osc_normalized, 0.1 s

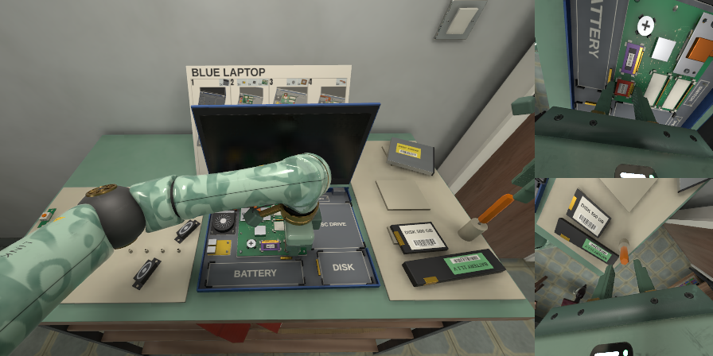R 423 -474 181, 0 -1 -100, 84 -55 0, 34. L 399 -61 28, 0 0 -100, 100 1 0, 33. Base. Head -1 47. Camera 151 -1 508, 68 -1 -73, -1 -100 0

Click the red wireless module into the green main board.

[0.000, 0.000, 0.000, 0.000, 0.000, 0.000, 0.38, -0.002, 0.003, 0.014, 0.000, 0.000, 0.000, 0.26, 0.000, 0.000, 0.000, 0.000, 0.000]
